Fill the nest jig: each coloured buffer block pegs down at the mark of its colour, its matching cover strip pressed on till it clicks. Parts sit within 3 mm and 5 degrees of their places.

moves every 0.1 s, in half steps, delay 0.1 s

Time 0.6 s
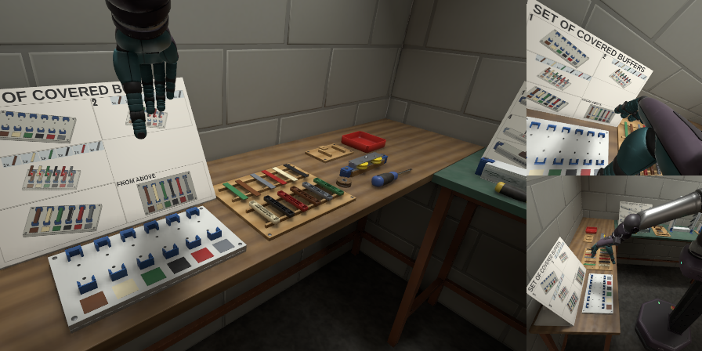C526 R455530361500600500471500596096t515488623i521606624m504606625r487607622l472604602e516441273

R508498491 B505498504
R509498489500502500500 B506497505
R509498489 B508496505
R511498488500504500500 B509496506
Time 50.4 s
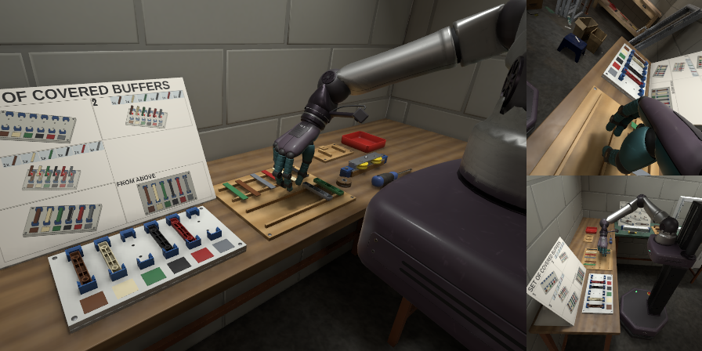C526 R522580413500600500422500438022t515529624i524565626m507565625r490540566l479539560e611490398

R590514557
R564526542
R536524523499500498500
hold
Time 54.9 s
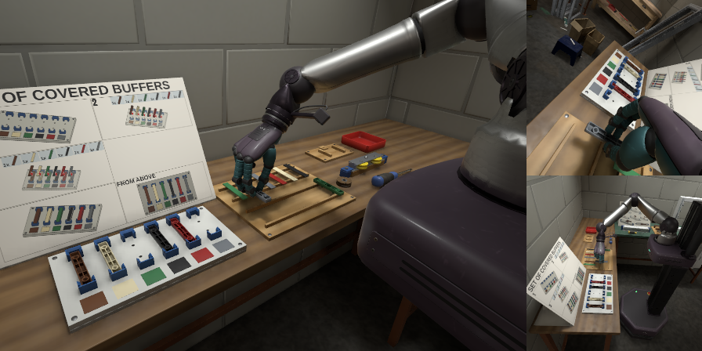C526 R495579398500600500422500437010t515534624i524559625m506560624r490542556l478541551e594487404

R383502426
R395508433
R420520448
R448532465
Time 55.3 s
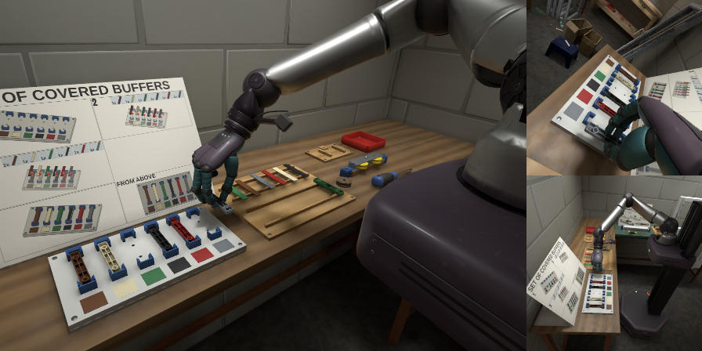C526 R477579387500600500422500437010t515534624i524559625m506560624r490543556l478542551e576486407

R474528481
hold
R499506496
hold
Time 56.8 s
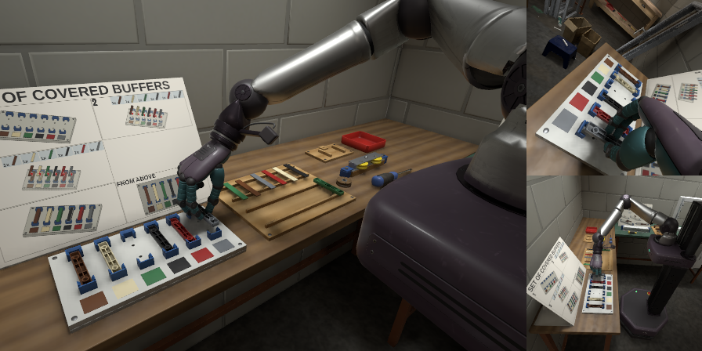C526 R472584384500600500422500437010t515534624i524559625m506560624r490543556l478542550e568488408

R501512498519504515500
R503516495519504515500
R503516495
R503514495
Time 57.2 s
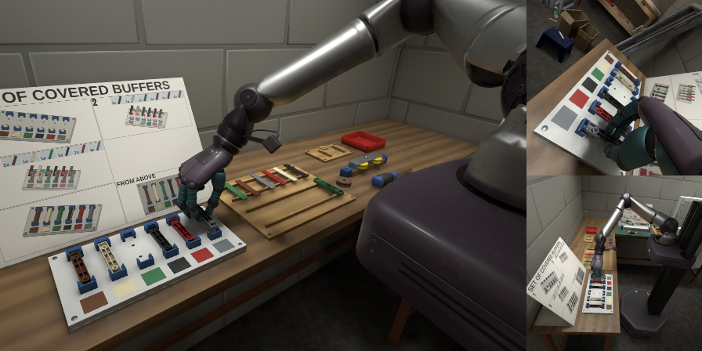C526 R472585384494600507421500439010t515534624i524559625m506560624r490543556l478542550e568486407

R505510494500500500500
R503508497495500497500
R503506497492500494500
R500508500489500491500
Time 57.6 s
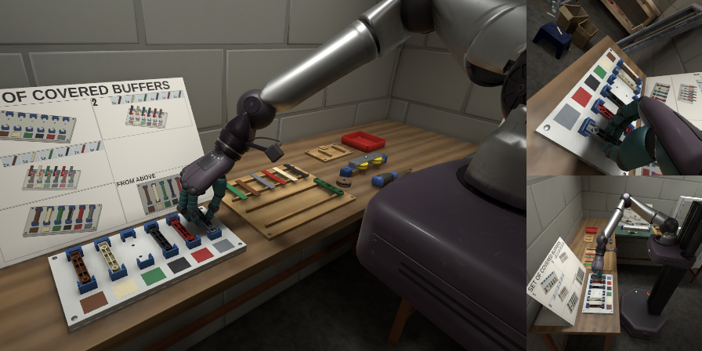C526 R472587383493599508421500439010t515534624i524559625m506560624r490543556l478542550e568486407

R501508502489500491500
R499510502489500491500
R499512502492500494500
R499510502494500495500
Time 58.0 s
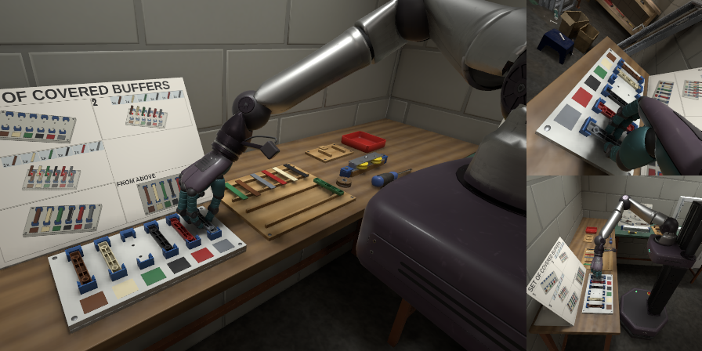C526 R472589383499600502421500439010t515534623i524559625m506560624r490543556l478542550e567490408

hold
hold
hold
R502502499
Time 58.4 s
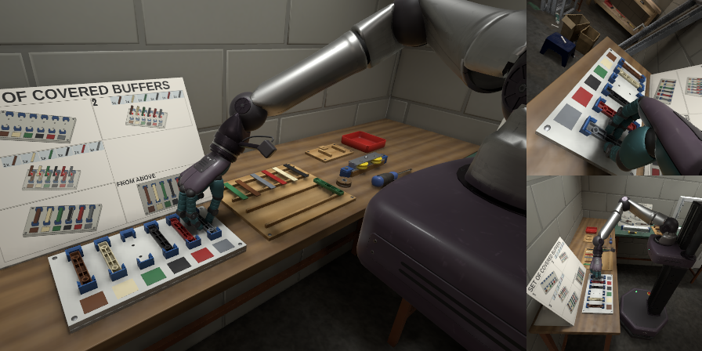C526 R472590383500600500421500439010t515534623i524559625m506560624r490543556l478542550e566491408

hold
Rt500510497i499494498m500495498
Rt500503499i500498499m500498499
Rt500499500i500501500m500501500
Rt500497500i500503500m500503500
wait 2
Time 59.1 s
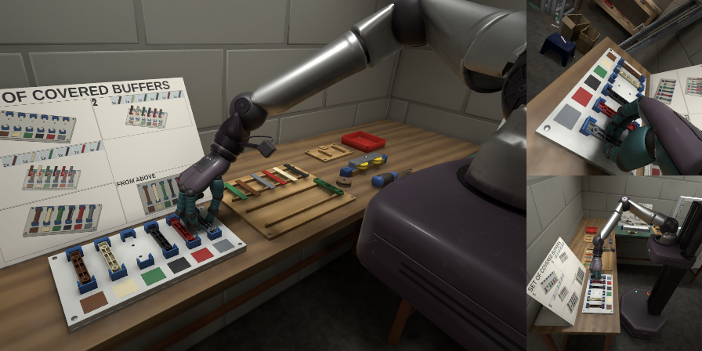C526 R472590383500600500421500439014t515533623i524561625m507562625r490543556l478542550e566491408

R502498499t500497500i500502500
R502482499
R507464502
R525446514t500499501i500501501m500501501r500498502l500499502
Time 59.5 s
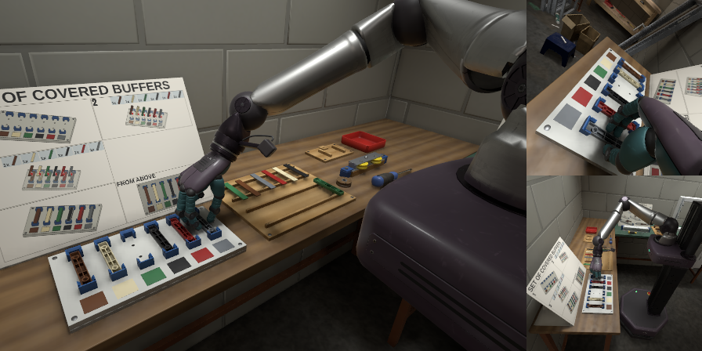C526 R472589384500600500421500439018t515530623i524563625m507563624r490543556l478542550e566491408

R548440528t500499501i500501501r500499504l500499503
R578454546m500502501r500497505l501498506e594488493
R599472561t500499500i500501500r500499506l501499504e610502491
R614490571
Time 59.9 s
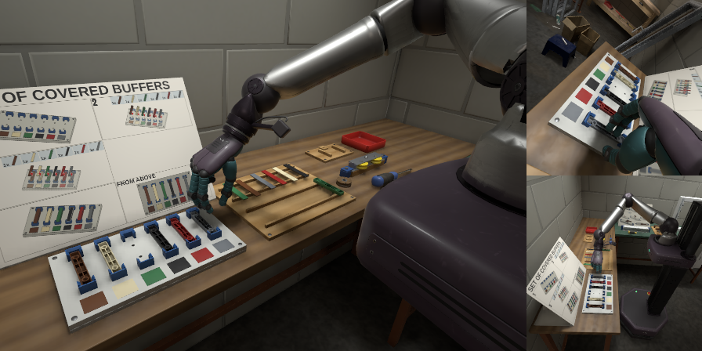C526 R482580390500600500421500439021t514529624i524564625m507565626r490540561l478540556e579486407

R620496575500498500500r500500504l500500502
R622498575r500500502
R622498575r500500502l500500502
R624500574
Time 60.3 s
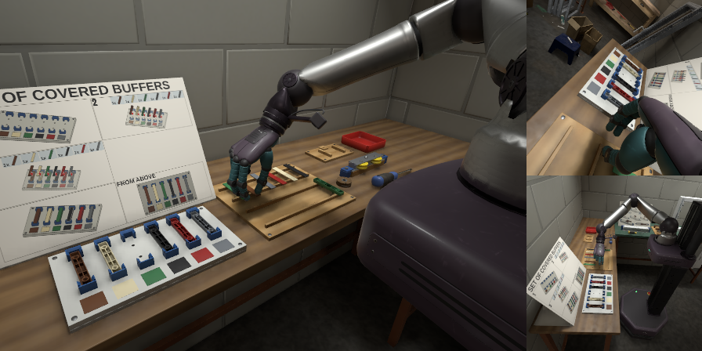C526 R498580400500600500421500439021t514529624i524565625m507565626r490540565l478540558e593488405

R624500574r500500501l501500501
R622500575500498500500r500500501e582516466
R622500575e572522469
R622500575l500499501e564520469
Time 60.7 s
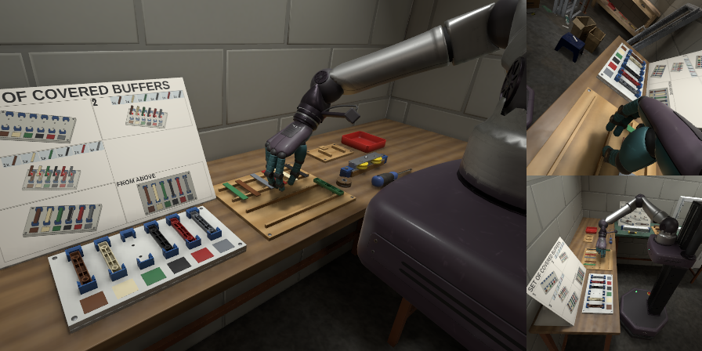C526 R519580414499600500421499438021t514529624i524565625m507565626r490540566l479540559e611491398

R622500575499498498500e554518472
R614500571
R604504563
R581514549
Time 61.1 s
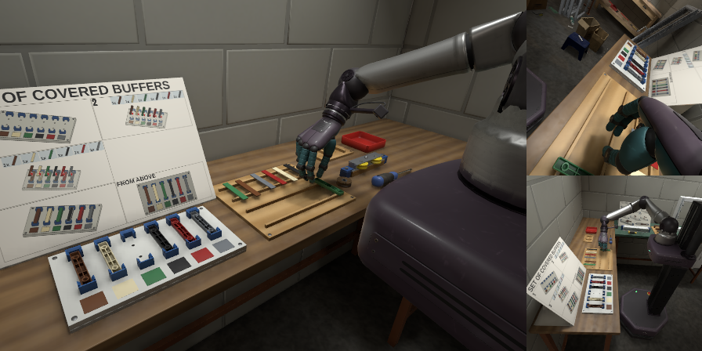C526 R536580425499600500422499438021t514529624i524565625m507565626r490540566l479539560e617493395

R558524533
R532522518
R515514508
hold
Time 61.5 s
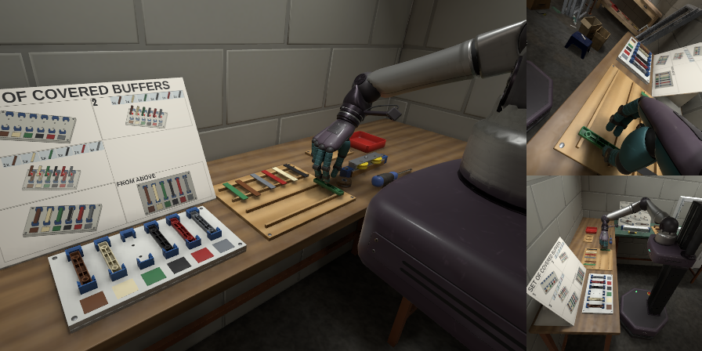C526 R545583430500600500422500437021t514529624i524565625m507565626r490540566l478539560e620496393

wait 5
R499498496
hold
hold
hold
R499512498
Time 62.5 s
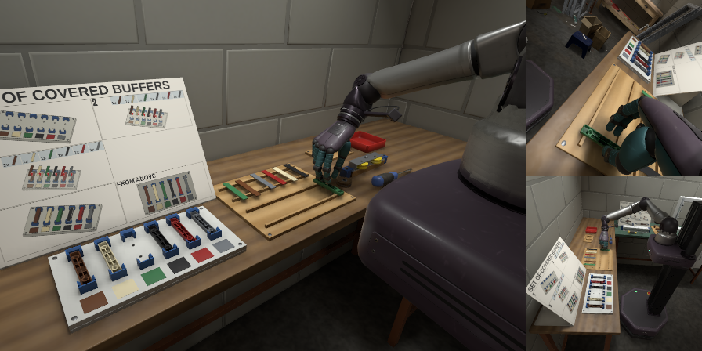C526 R545584430500600500422500437021t514529624i524565625m507565626r490540566l479539560e620496393

R499524496
R497530497
R497528497
R499518498
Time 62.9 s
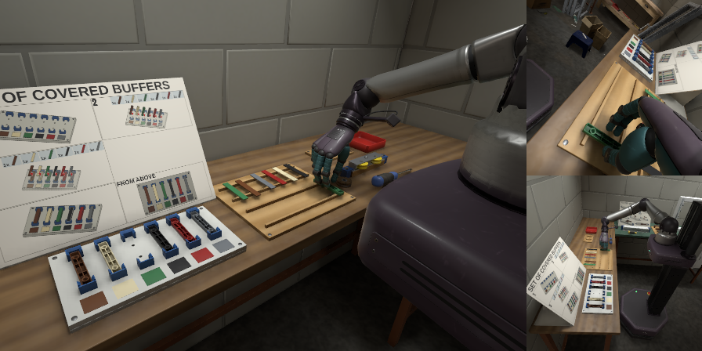C526 R545588430500600500422500437021t514529624i524565625m507565626r490540566l478539560e620498394

R499510498
hold
Rt501504501i500495500m500494500
hold
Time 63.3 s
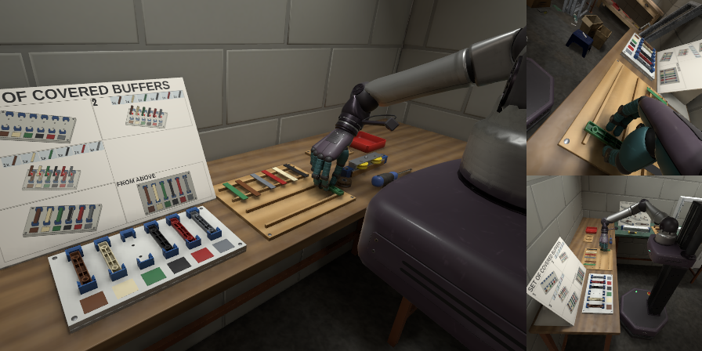C526 R545589430500600500422500437021t514529624i524565625m507565626r490540566l478539560e619499394

Rt500504500i500495500m500494499
Ri499499500m500498500
Rt501508498i499497499m499496498r500500499l500501499
Rt501514496i499494498m499494497r500500497l501500497
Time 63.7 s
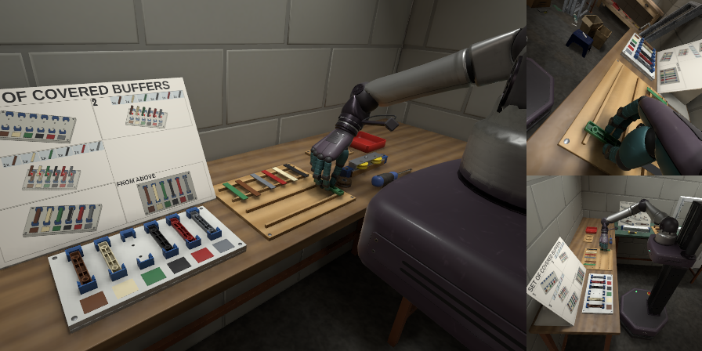C526 R545589430500600500422500437013t515532624i524560625m507560626r490540566l478539559e619499394

R501496498t502518494i499492497m499492496l501501497
R501480498t502516494r500500497
R496460495t501516494i498491497m500491496r500500497l501501498
R478442483l500500498e504468493
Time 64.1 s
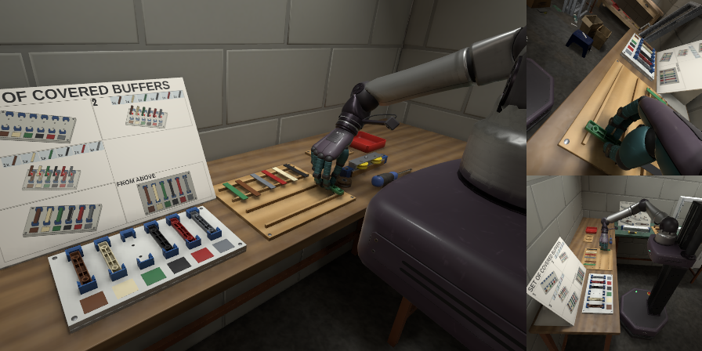C526 R545588430500600500422500437010t515534624i524560625m506559625r490540563l479540556e620498394

R456436469t501516495r500500497l500500498
R427452448
R403470432m499492497r500501497l500501498
R390488422
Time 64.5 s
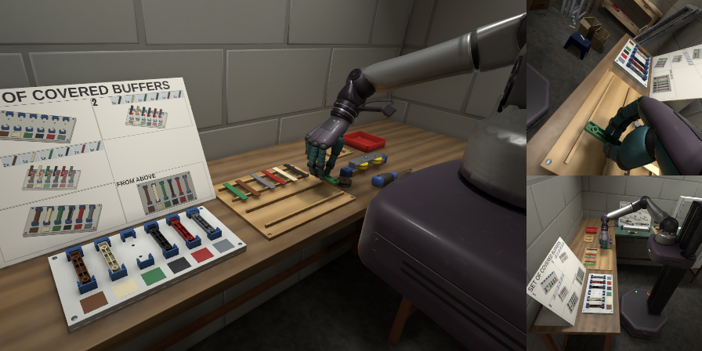C526 R536579424500600500422500437010t515534624i523559625m507559625r490540559l479540554e618492394

R382494418e452484527
R382498416i499492497r500501498l500501498e441492532
R382498416
R382498416
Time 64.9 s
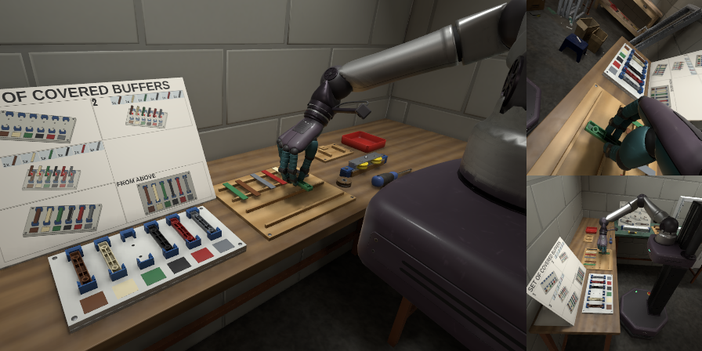C526 R517579411501600500422500437010t515534624i524559625m507559625r490541557l478541551e609489399

R382498416r499501499
R382498416
R382498416
R382498416e393490525
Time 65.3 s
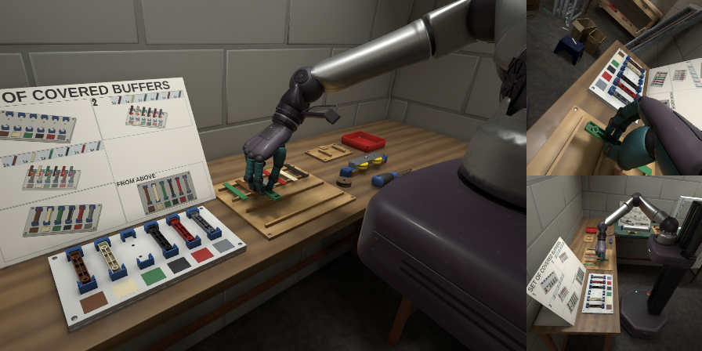C526 R498579398501600500422500437010t515534624i524559625m507559625r490542556l478542551e594486404

R382498416e392494521
R382498416e384494515
R382498416
R382498418
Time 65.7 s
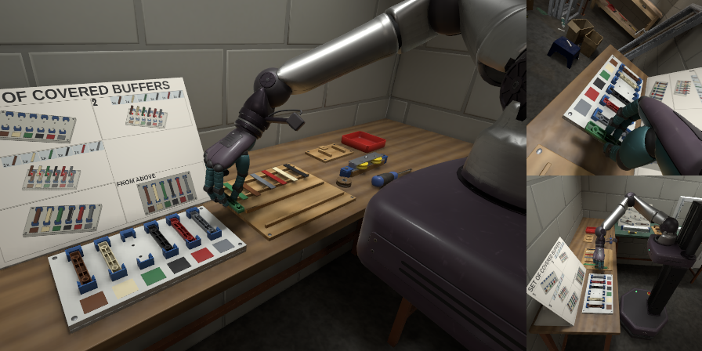C526 R482579387501600500422500437010t515534624i524559625m507559625r490542556l478542551e581485407

R382498418
R382498418
R382498418
R390502422
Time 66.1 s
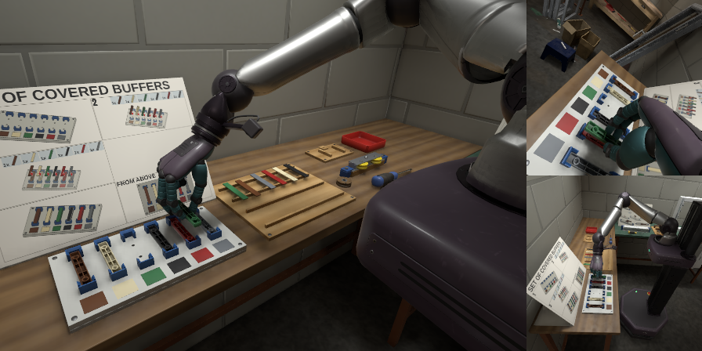C526 R460579373501600500422500437010t515534624i524559625m507559625r490542556l478542551e555483405

R400508429
R426520445
R451530462
R477528480
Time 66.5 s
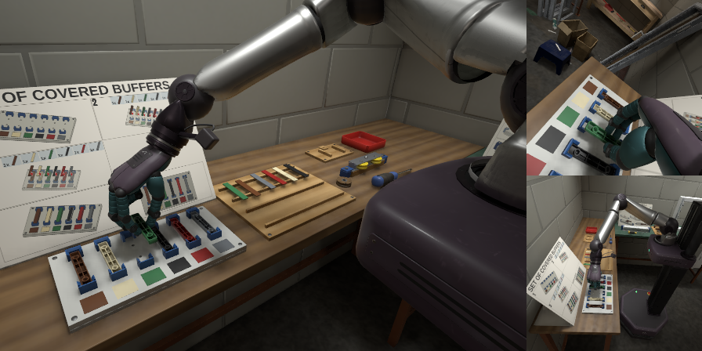C526 R447581363501600500422500437010t515534624i524559625m507559625r490542556l478542551e540484401

R491516492
hold
hold
hold
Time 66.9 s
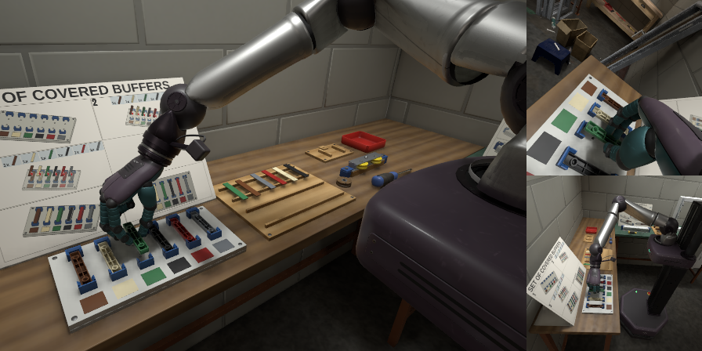C526 R445584362500600500422500437010t515534624i524559625m507559625r490542556l478542551e538486401

hold
hold
hold
R504498501
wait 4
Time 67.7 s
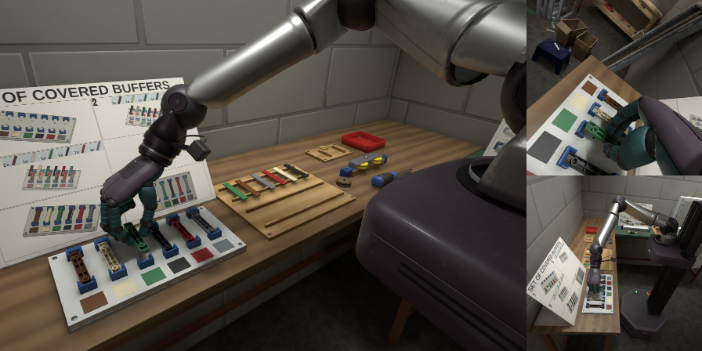C526 R446584362500600500422500437010t515534624i524559625m507559625r490542556l478542551e538486401

R503504497511498509500
R503510495519496515500
R503514495519496515500
R501516496
R503514497
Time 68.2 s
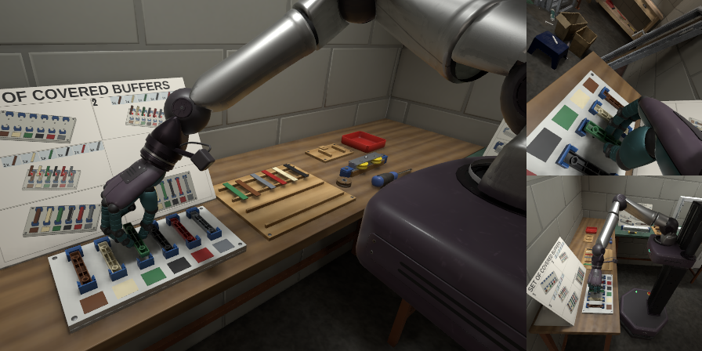C526 R445585362494600508423500436010t515534624i524559625m507559625r490542556l478542551e536482399

R505510496500500500500
R505506496497500497500
R503506497492500494500
R502506499490500493500
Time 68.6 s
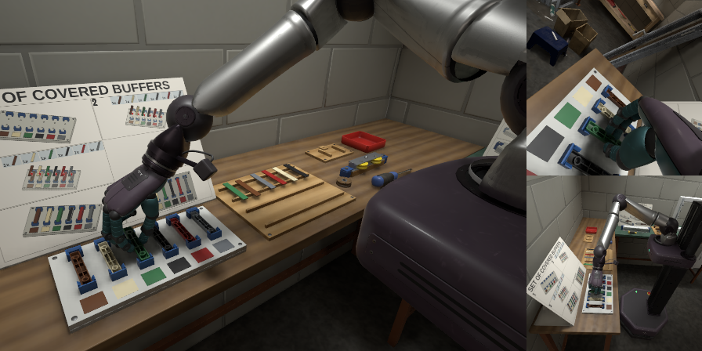C526 R446587362494599508423500436010t515534624i524559625m507559625r490542556l478542551e536483399

R501508502487500491500e509548516
R501510502489500491500e506550515
R501512502491498492500e505540511
R501510502i499493498m499491496r500501500
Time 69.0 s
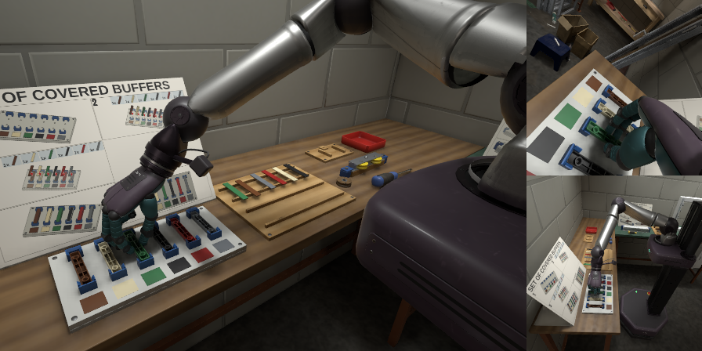C526 R445589362498600502423500436010t514534624i524559625m507559625r490542556l478542551e537490402

hold
hold
hold
Rt501512496i499495498m500493497
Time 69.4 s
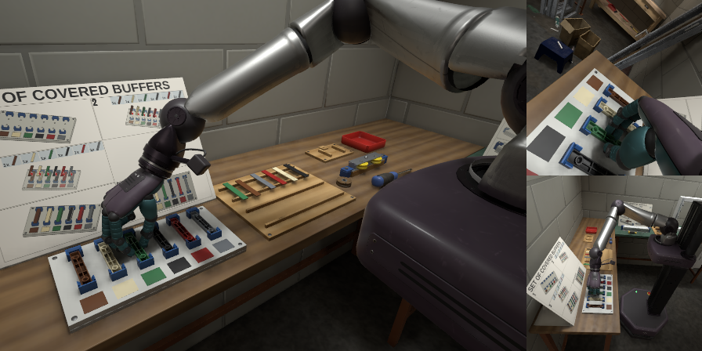C526 R445590362500600500424500435010t515534624i524559625m506559625r490543556l478542551e537492402

Rt500504499i500498499m500498499
Rt500499500i500501500m500501500
Rt500497500i500503500m500503500
Rt500495500i500504500m500504500
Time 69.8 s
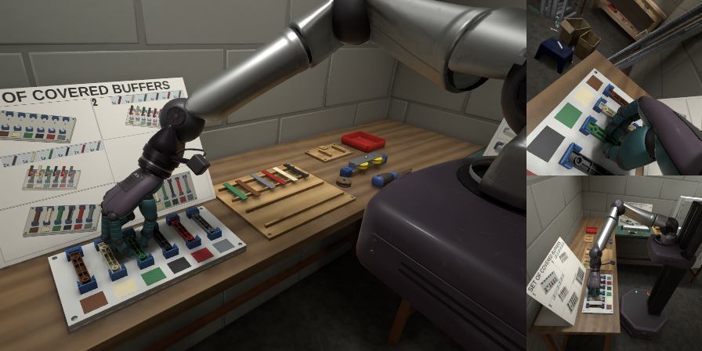C526 R445590362500600500424500435013t515532624i524561625m506560625r490543556l478542551e537492402

Rt500496500
Ri500503500m500503500
Rt500497500
R504498501
R504480501t500498501
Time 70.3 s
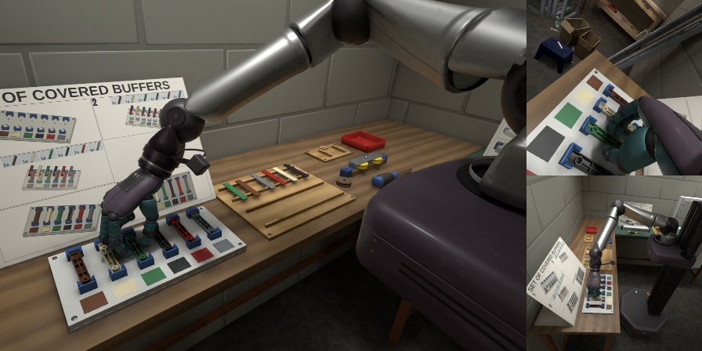C526 R445590362500600500424500435018t515530624i524564625m506563625r490543556l478542551e537492402

R508460506t501502500m500499500r500497510l501497508
R522444527499502502500t501510498i499497499m500496498r500498508l501498507
R541442555t502516495i499493498m500493497r500499503l501499503
R563456588t500501500i500500501m500499500r500500503l500500502
